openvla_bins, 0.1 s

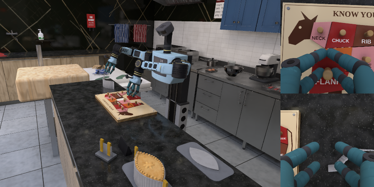R -289 -199 1771, -40 91 11, -48 -32 82, 24, tips 19 -20 131, 19 20 131, -19 20 131, -19 -20 131. L -67 4 1403, -34 93 14, -50 -31 81, 0, tips 19 6 130, 19 -8 130, -19 -12 131, -19 14 131. Base. Camera 612, 3 -94 -34

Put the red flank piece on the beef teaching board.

128 128 128 128 128 128 54 128 128 128 128 128 128 128 128 128 128 128 128 117 123 143 128 128 128 0 128 128 128 128 128 128 128 128 128 128 128 128 128 128 128
